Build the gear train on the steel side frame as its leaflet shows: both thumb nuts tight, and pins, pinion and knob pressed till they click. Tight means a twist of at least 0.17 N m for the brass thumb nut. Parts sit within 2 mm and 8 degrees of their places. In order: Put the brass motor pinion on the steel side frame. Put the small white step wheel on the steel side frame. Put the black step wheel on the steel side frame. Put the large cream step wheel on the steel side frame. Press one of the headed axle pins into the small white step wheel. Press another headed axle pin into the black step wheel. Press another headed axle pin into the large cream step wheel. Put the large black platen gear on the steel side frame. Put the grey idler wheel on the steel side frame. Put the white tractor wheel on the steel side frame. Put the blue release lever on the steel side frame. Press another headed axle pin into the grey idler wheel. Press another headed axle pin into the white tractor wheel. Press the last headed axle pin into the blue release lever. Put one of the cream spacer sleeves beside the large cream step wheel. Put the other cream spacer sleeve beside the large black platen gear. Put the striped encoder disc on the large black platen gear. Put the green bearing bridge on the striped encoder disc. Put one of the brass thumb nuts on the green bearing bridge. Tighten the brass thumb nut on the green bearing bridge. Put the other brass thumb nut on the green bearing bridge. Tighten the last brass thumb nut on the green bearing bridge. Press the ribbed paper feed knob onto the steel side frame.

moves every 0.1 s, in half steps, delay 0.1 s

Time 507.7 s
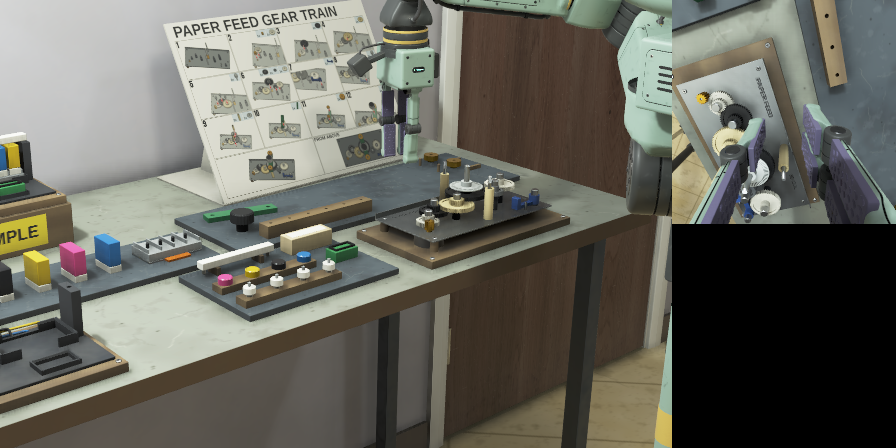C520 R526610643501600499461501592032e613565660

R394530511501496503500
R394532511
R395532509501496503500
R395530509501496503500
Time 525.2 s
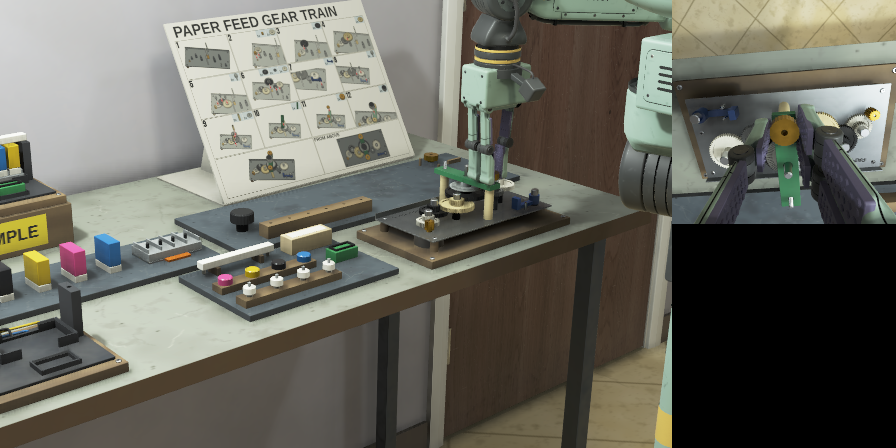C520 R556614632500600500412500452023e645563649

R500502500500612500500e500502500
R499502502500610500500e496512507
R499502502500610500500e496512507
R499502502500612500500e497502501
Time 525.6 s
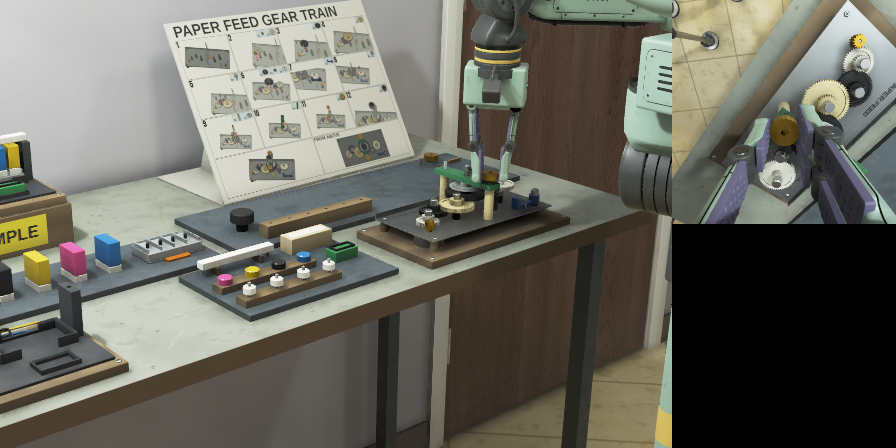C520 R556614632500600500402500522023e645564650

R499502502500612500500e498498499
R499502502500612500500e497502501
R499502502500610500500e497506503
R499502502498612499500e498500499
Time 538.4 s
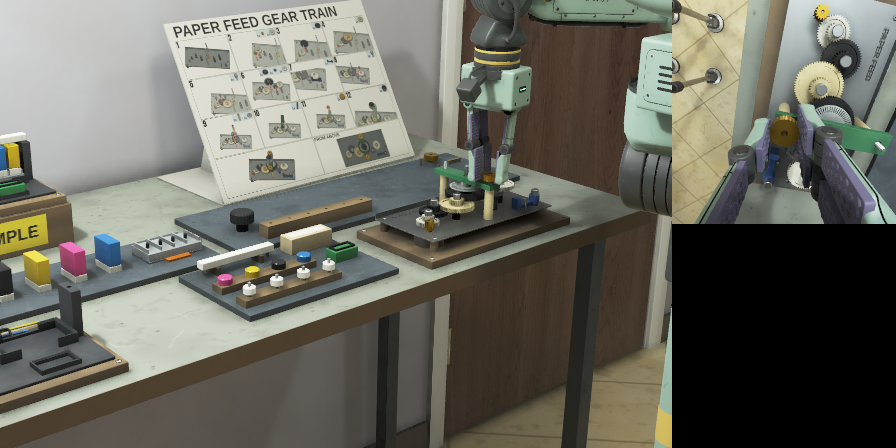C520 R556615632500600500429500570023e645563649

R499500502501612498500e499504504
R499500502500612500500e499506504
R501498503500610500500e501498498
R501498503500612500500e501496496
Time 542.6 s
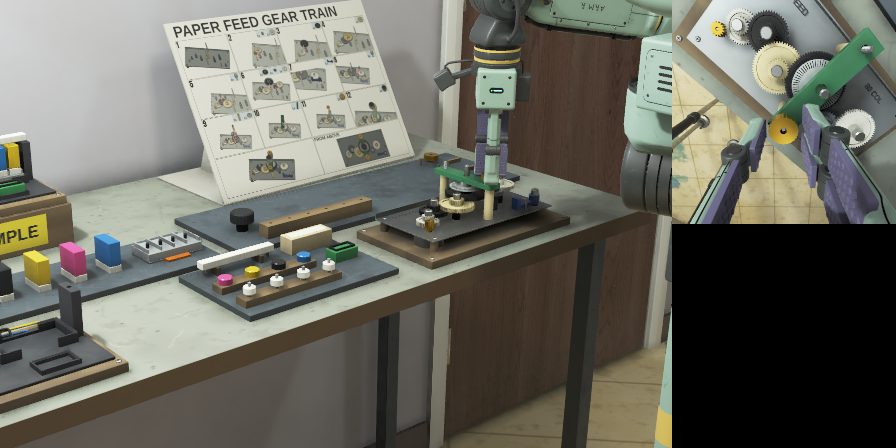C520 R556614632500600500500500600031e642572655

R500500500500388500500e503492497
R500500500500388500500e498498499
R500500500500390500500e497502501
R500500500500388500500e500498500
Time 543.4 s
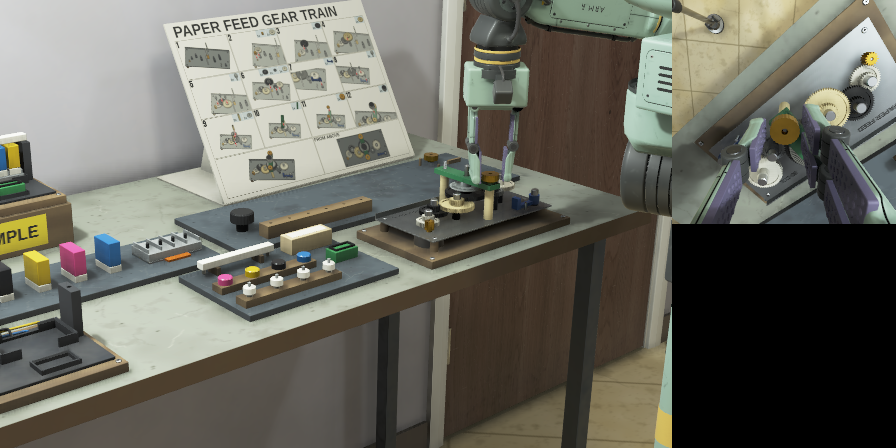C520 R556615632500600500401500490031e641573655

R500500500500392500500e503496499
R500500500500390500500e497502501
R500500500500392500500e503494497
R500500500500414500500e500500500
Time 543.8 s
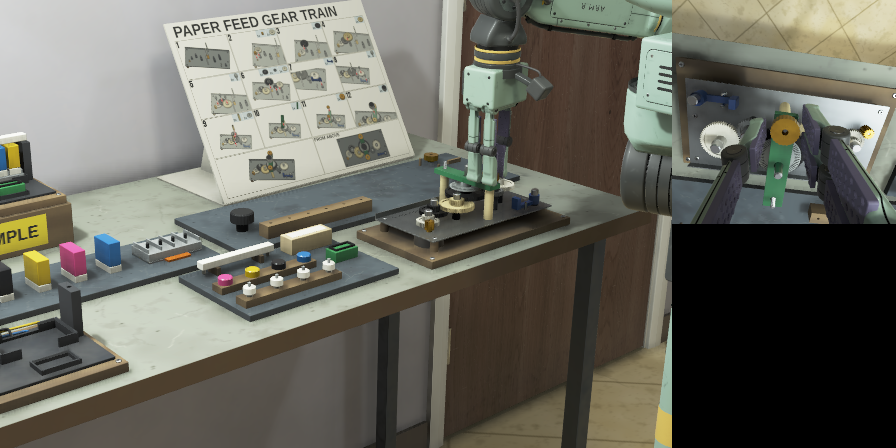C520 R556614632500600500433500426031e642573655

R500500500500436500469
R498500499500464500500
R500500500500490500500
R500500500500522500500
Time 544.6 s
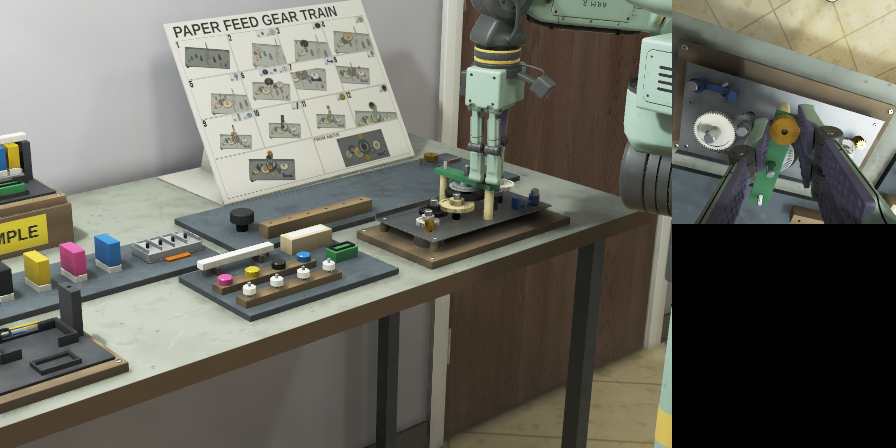C520 R556614632500600500437500423023e643569653

R500500500500612500500e504490495
R500500500500612500500e501496498
R500500500500612500500e501496498
R500500500500612500500e500500500
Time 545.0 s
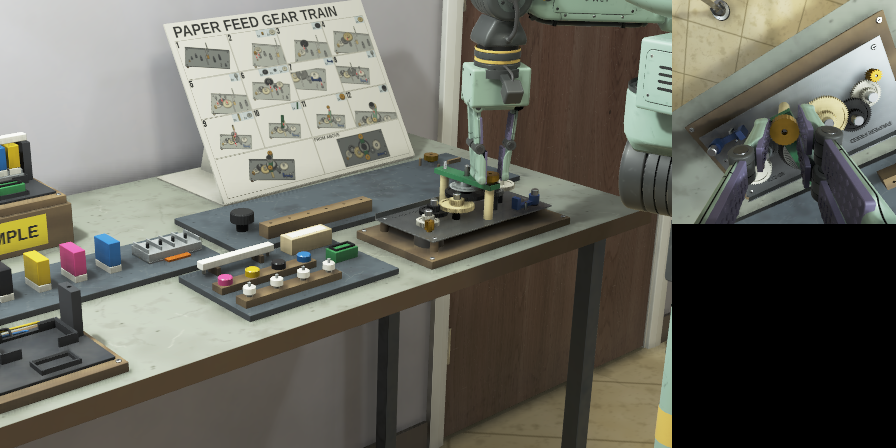C520 R556614632500600500400500494023e644564650

R500500500500612500500e499504502
R500500500500610500500e500500500
R500500500500612500500e501496498
R500500500500610500500e500500500
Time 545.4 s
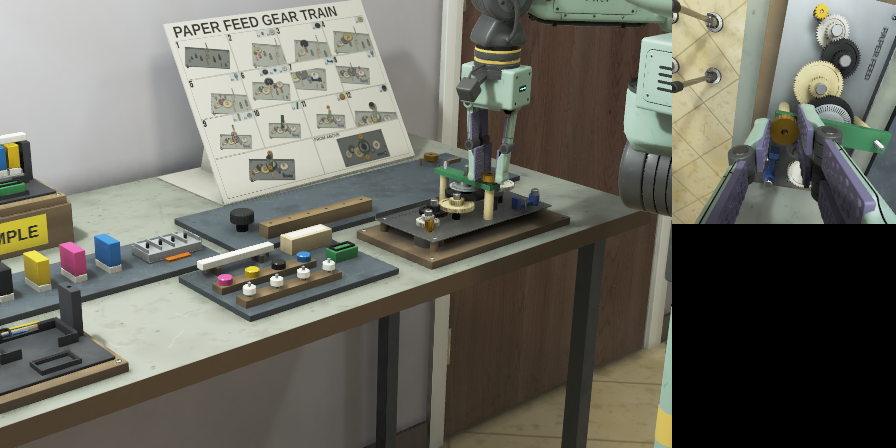C520 R556615632500600500429500571023e644564650

R502500501498610499500e499506502
R502500501498612499500e501500498
R502500501501612498500e501496498
R502500501501612498500e497500501
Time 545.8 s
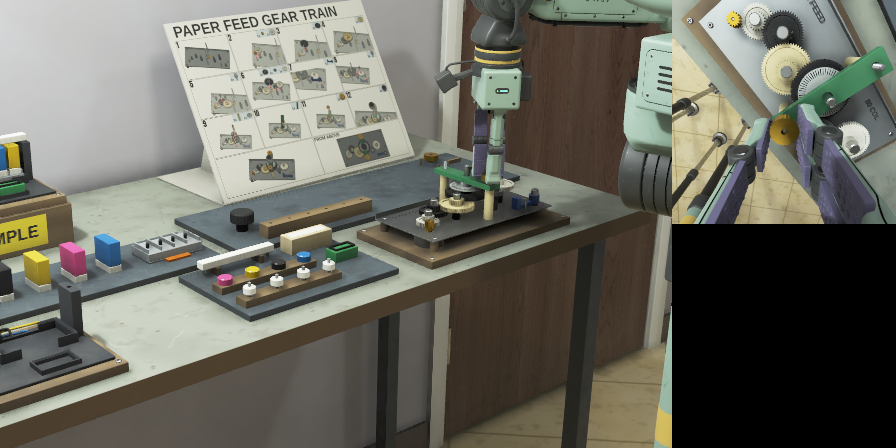C520 R556615632499600500493500600023e645564650

R502500501501612498500e497502503
R502500501500610500500e501498498
R502500501500610500500e501496496
R502498501499612497500e500500500
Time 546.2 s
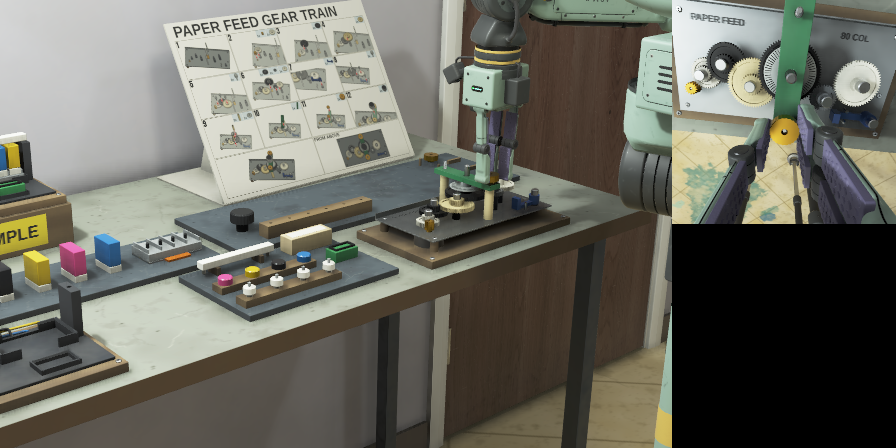C520 R556615632499600500577500564023e645564650

R502498501499612497500e499502502
R502498501500612500500e501498498
R502498501501608498500e501494498
R502498501501612498500e500498500
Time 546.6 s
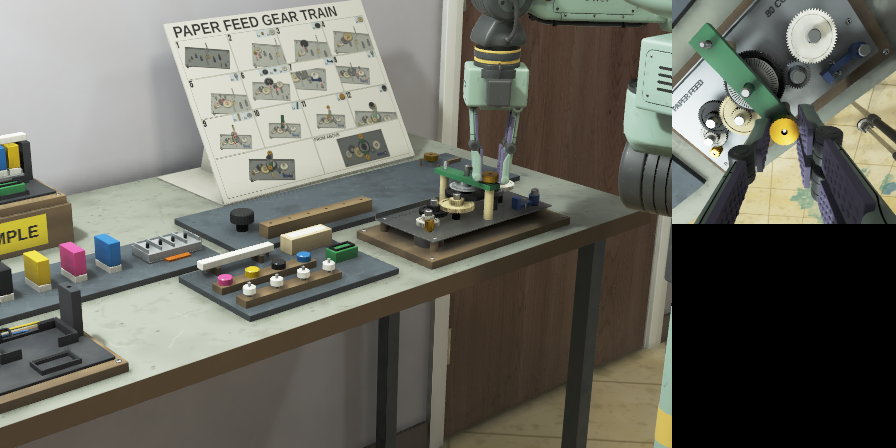C520 R556615632499600500599501486023e645564650

R502498501501606498500e504480489
R502498501501588498500
R502498501500566500500
R502498501500536500500
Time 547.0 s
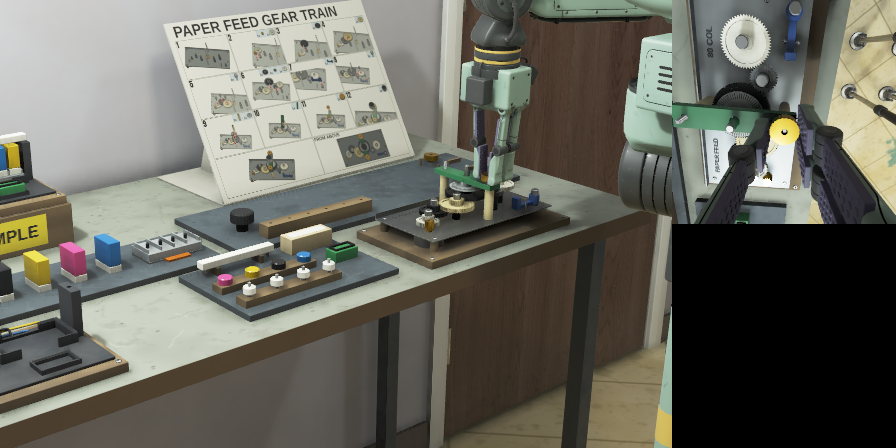C520 R556615632500600500570500429023e645559647

Re499496497
hold
hold
R502498501501498498510
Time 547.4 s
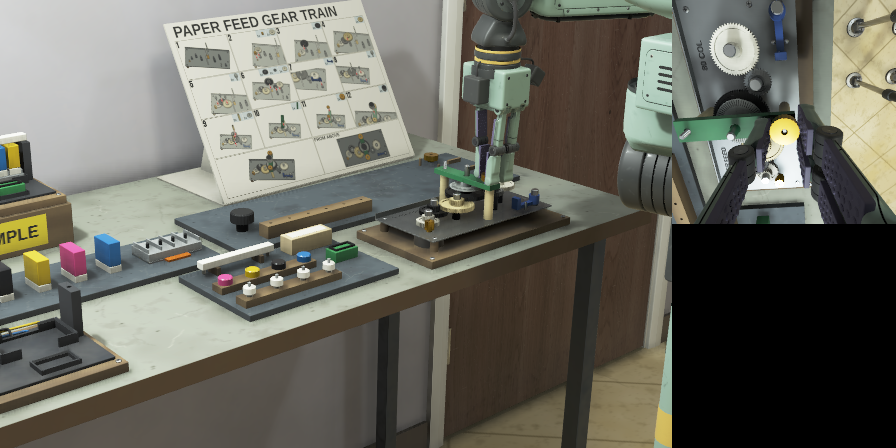C520 R556615632499600500558500418023e646557645

R502498501500492500508
R500500500500474500500
R500500500500452500500
R498500499500424500500
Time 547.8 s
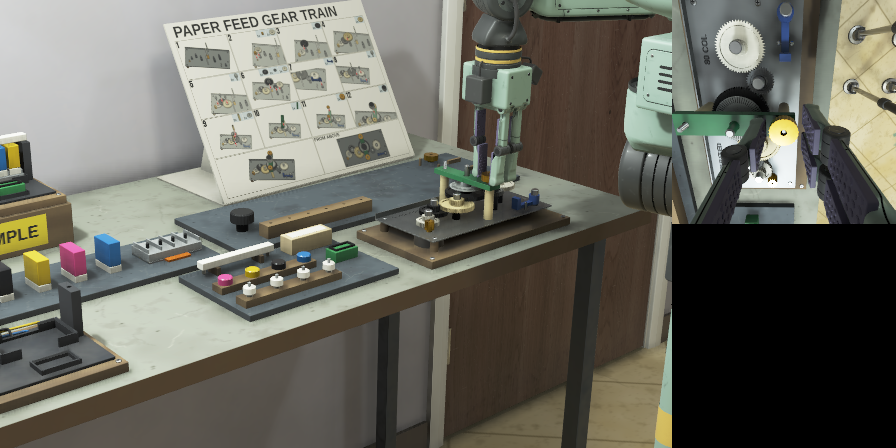C520 R557614632500600500568500427031e646559646

R498500499500402500500e482560538
R500502500500392500500
R500502500500390500500e487538521
R500500500500390500500e490520512
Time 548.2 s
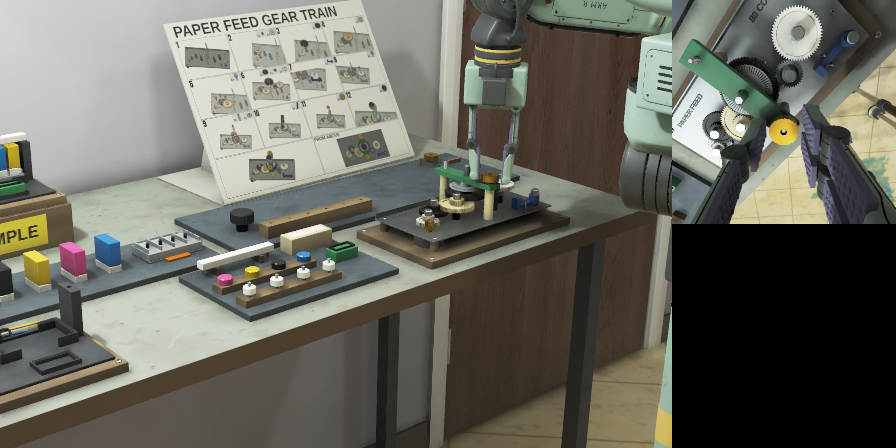C520 R556614632499600500600501492031e643570653

R501500498500390500500e494510506
R500500500500390500500e500498500
R500500500500388500500e501492496
R500500500500388500500e498498499
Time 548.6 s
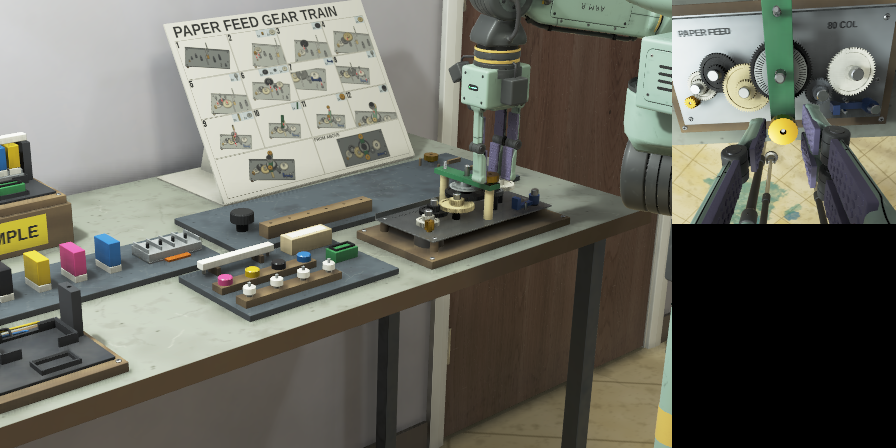C520 R556614632500600500573500568031e642573655

R500500500500390500500e499502502
R500500500499392502500e503496497
R501500498499388502500e504494495
R500500500500388500500e500498500
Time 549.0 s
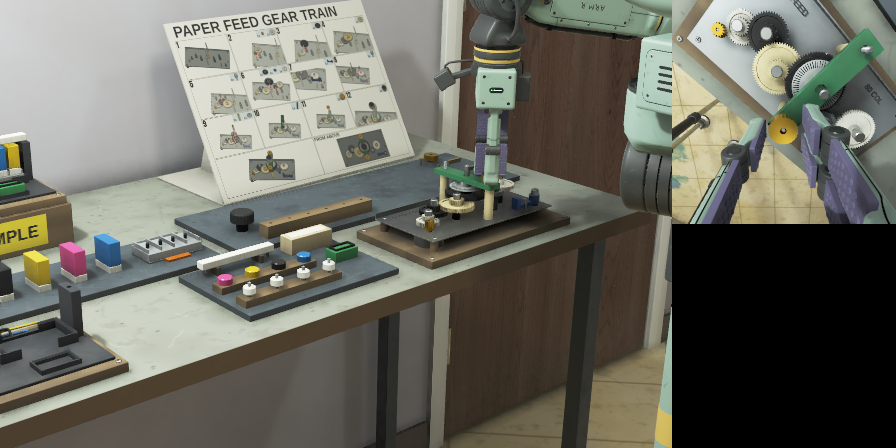C520 R556614632500600500499500600031e642572655

R500500500500390500500e497500501
R500500500500390500500e499502502
R500500500500388500500e499506504
R500500500500390500500e499506504
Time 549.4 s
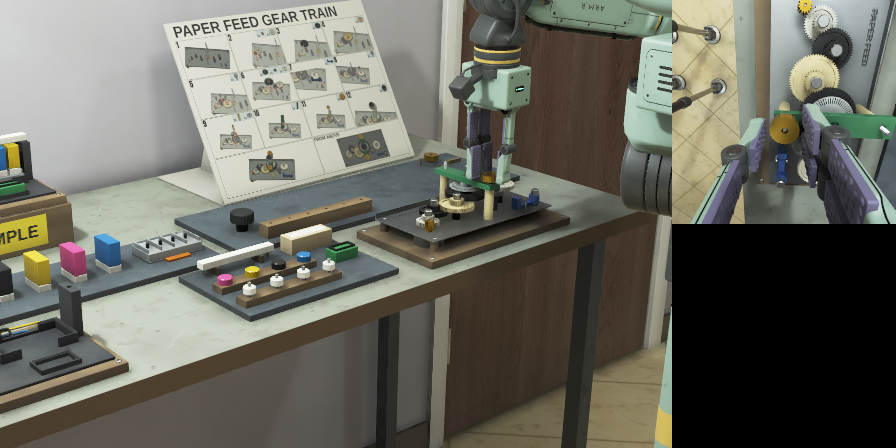C520 R556614632500600500433500574031e642572655

R500500500499390502500e501500498
R500500500500386500500e503494497
R500500500500388500500e501496498
R500500500500388500500e500500500
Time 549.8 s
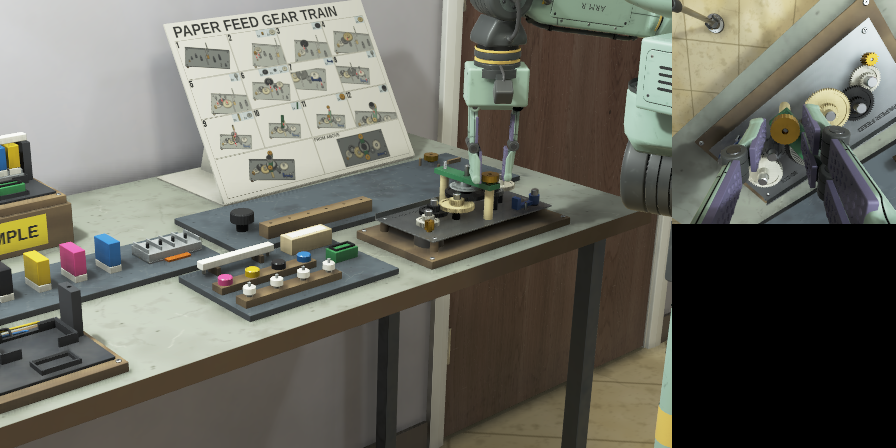C520 R556614632500600500401500490031e642573655

R500500500500390500500e503496499
R500500500500390500500e503494497
R500500500500394500500e499504502
R500500500500414500500
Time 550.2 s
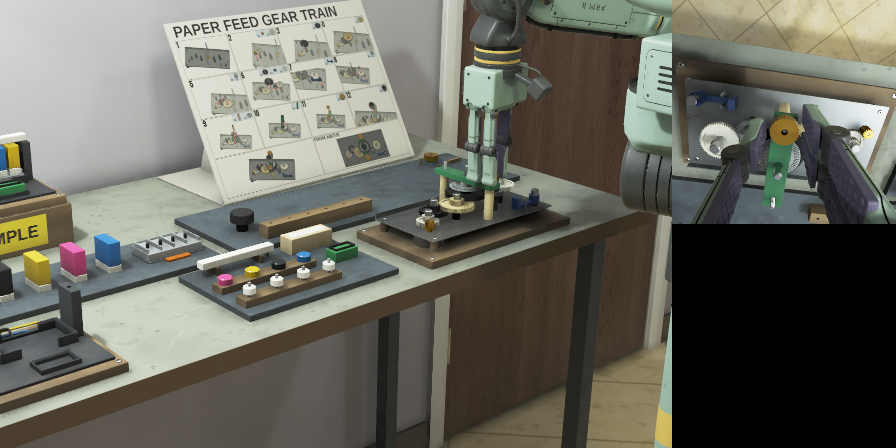C520 R556615632500600500440500420031e642572654

R500500500500436500469
R500500500500464500500e496510505
R500500500500492500500e509484492
R500500500500522500500e510472486
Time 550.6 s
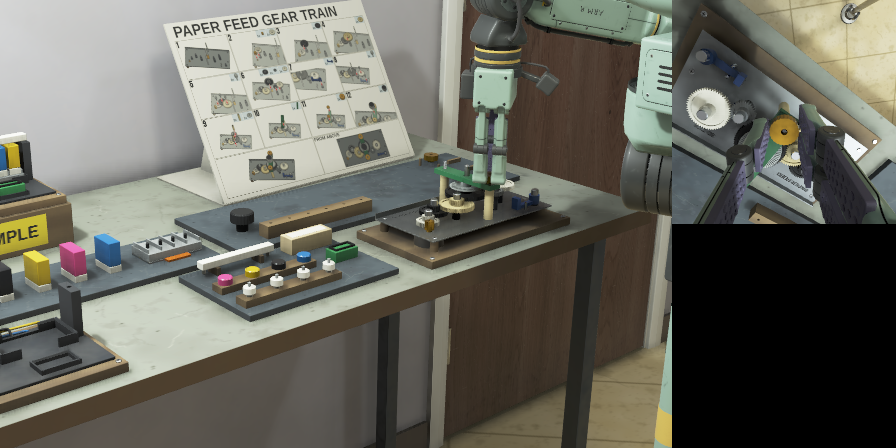C520 R556614632500600500476500403024e640576656

R500500500500548500500
R500500500500578500500
R500500500500600500500e517440465
R500500500500610500500e513454473
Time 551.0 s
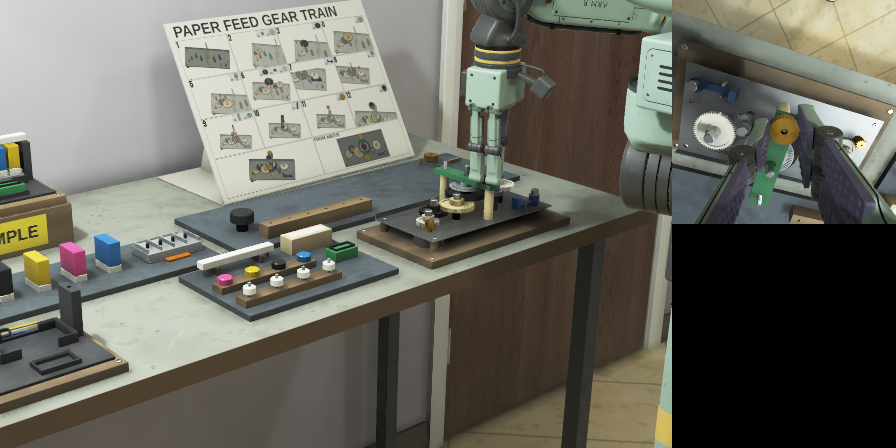C520 R556614632500600500437500422023e643569653

R500500500500612500500e504482489
R500500500498612499500e497502501
R500500500498610499500e499506504
R500500500500610500500e500500500
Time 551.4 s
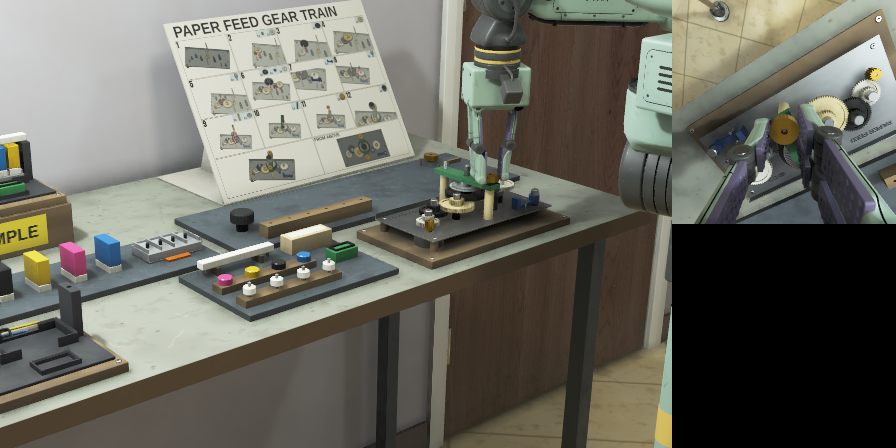C520 R556615632500600500400500495023e645563649

R500500500501610498500e501494498
R500500500501610498500e499500502
R500500500501612498500e499500502
R500500500500612500500e501498498
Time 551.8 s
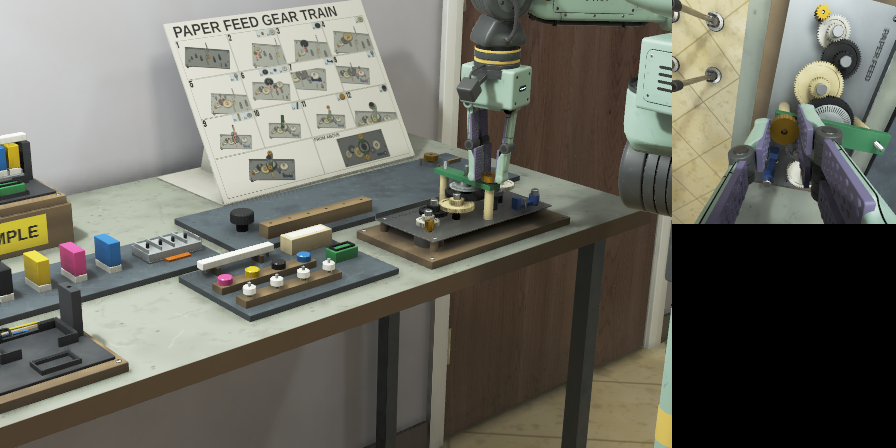C520 R556615632500600500428500570023e645563649

R500500500500612500500e501496498
R502500501500612500500e500502500
R502498501500614500500e499504502
R502498501501612498500e501496498
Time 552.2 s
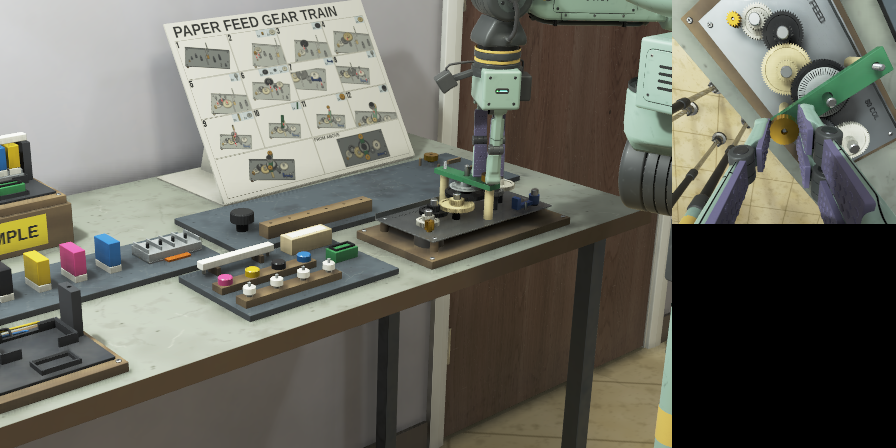C520 R556615632500600500504500600023e645563649

R502498501499612497500e499494497
R502498501498612499500e501500498
R502498501500610500500e500502500
R502498501501612498500e500498500
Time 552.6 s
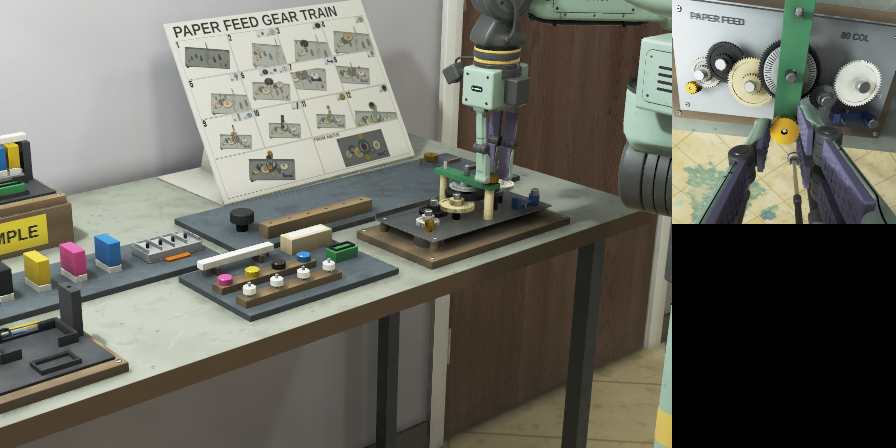C520 R556615632500600500576501565023e645563649

R502498501501612498500e501494498
R502500501501612498500e500498500
R503500499500612500500e500502500
R502500501500612500500e501498496
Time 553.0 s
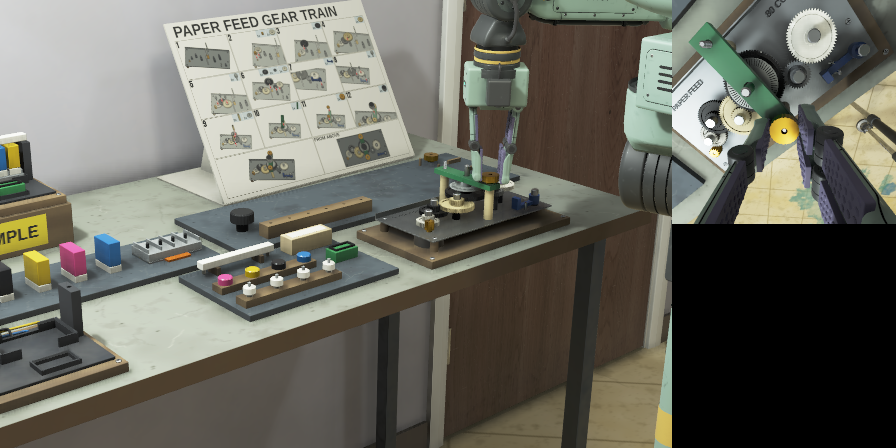C520 R556615632500600500599500487024e645563649

R503500499498608499500e501494496
R502500501499590497500e503482490
R502500501498566499500
R501500498500536500500
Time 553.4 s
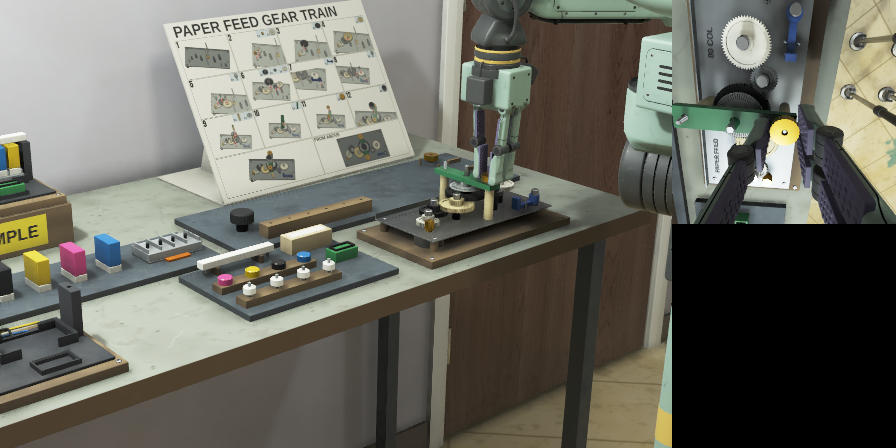C520 R556615632500600500566500425023e645561648

hold
R502498501500502500500
hold
R502498501501502498510
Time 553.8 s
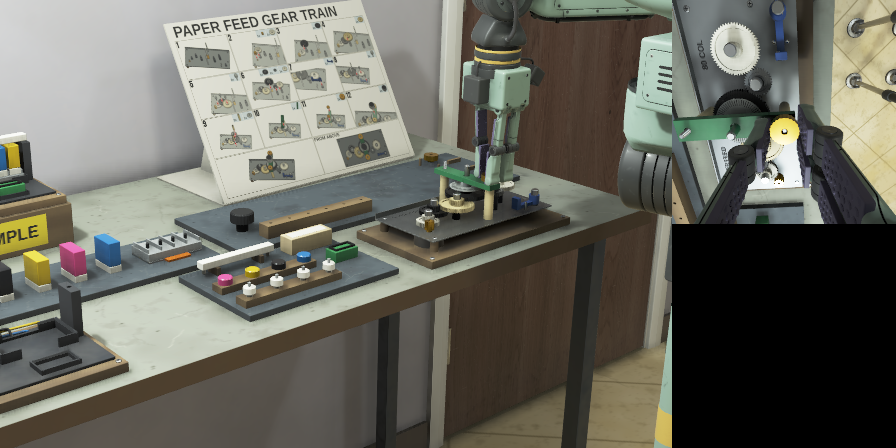C520 R556615632499600500558500419023e646558646

hold
R501500498500500500500
hold
R499496502
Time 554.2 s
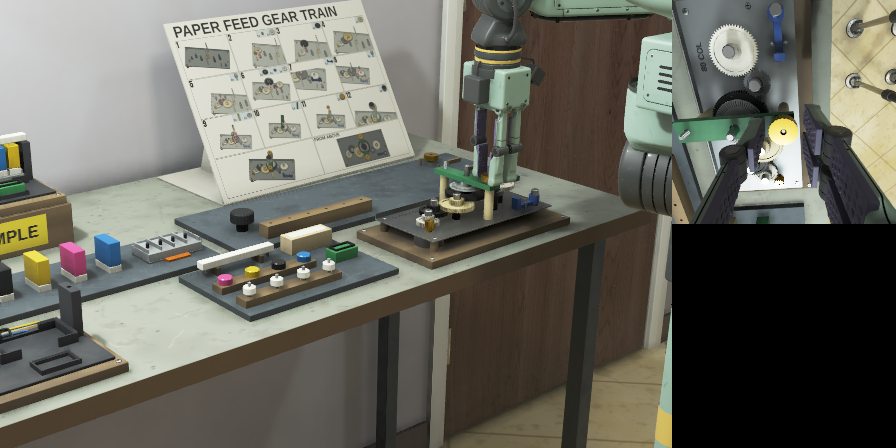C520 R556615632500600500558500418033e646558646

R500478506500498500500
R498462514500496500503
R492458546500492500500e491504508
R488466580500488500500
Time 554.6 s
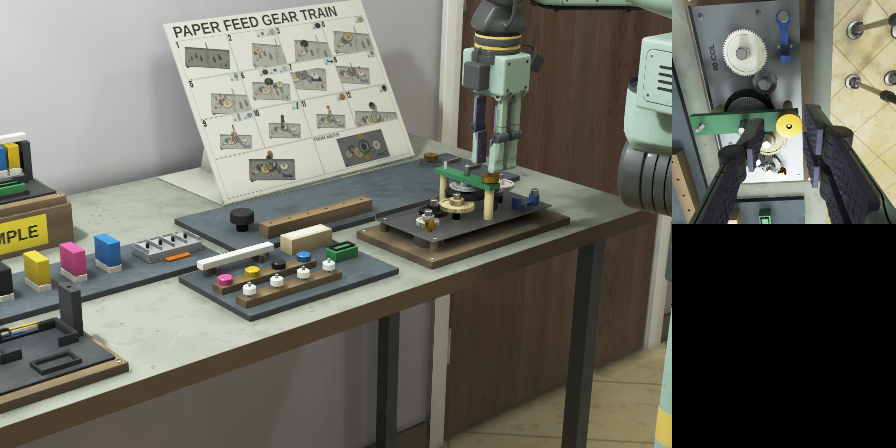C520 R556609634500600500559500420036e646557646

R486490600498484499500
R485514604500482500500
R483526608502482501500
R486528607503484499500
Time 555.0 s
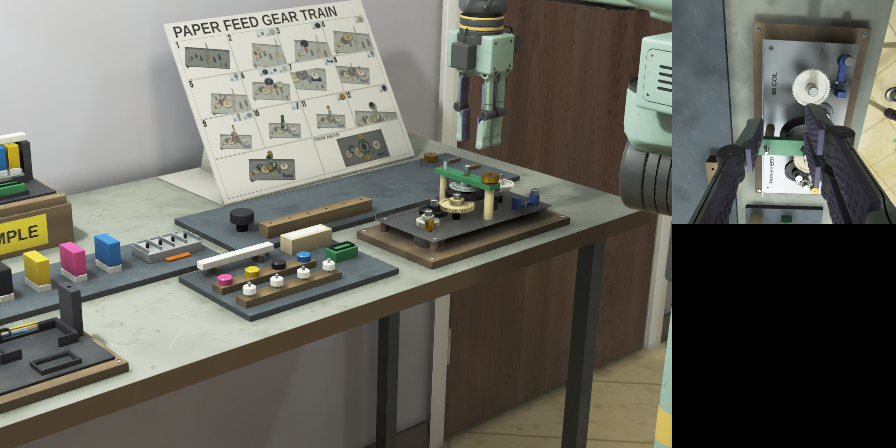C520 R553608656500600499568500427036e642562650

R484530606502484501500
R484532606502482501500e468536528
R484532606502482501500e466538527
R484530606502482501500
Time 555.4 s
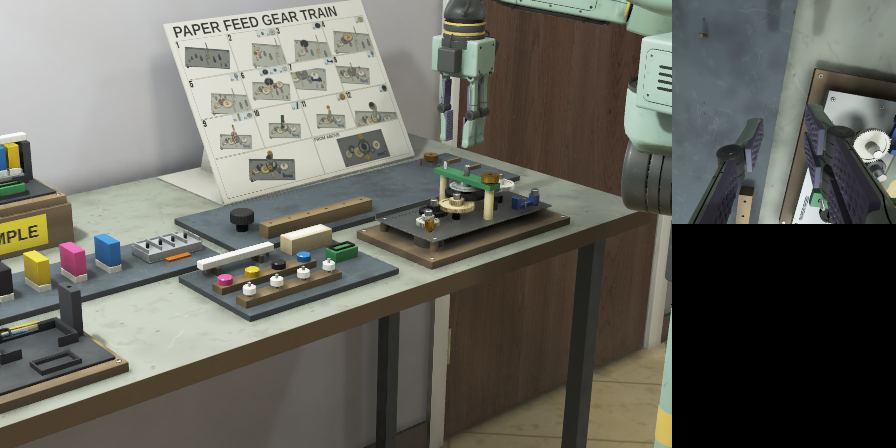C520 R550613676500600499576499435036e636569656

R484530606504482501500
R484530606504482501500
R484530606504484501500
R485530602504484501500
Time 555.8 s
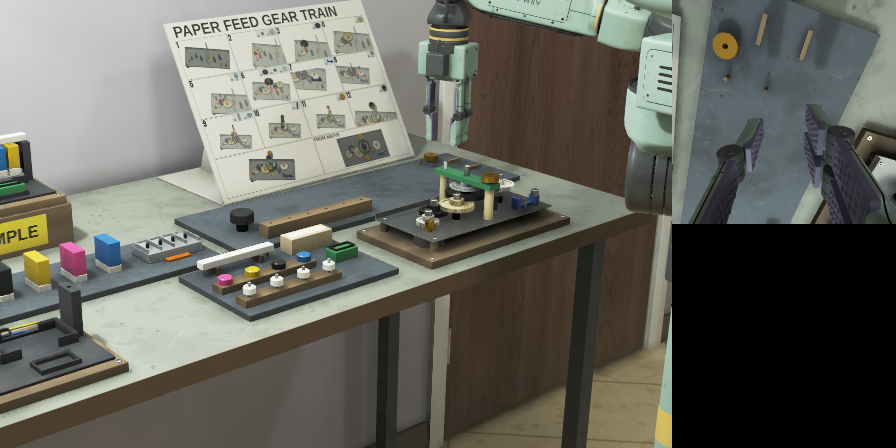C520 R546620701500600499585499447036e627575661

R487528590502486501500
R489524570503488499500
R492522548504492499500
R495520524504496501500
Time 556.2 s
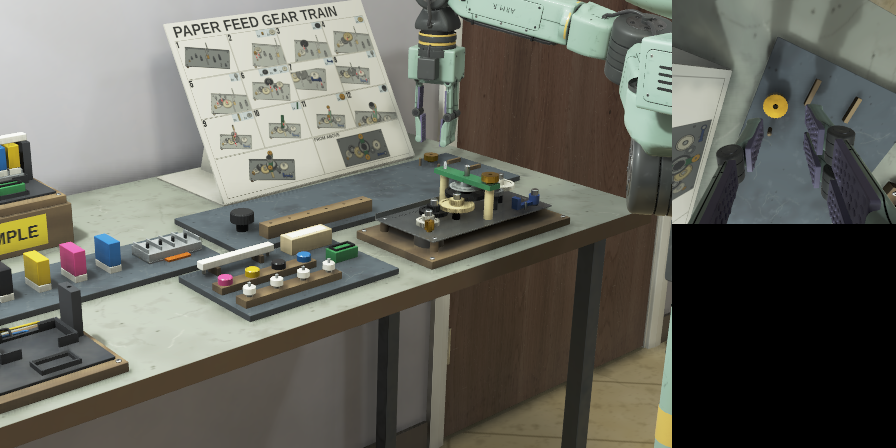C520 R544625719500600499589499455036e614579664

R499510510
R499504504
hold
hold
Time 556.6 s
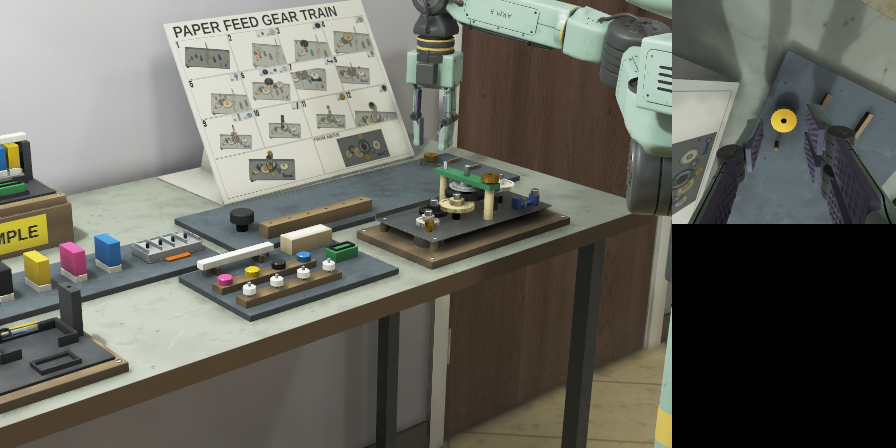C520 R543627721500600500590500456036e613580665

hold
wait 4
R500512500
R500524500
R500526500
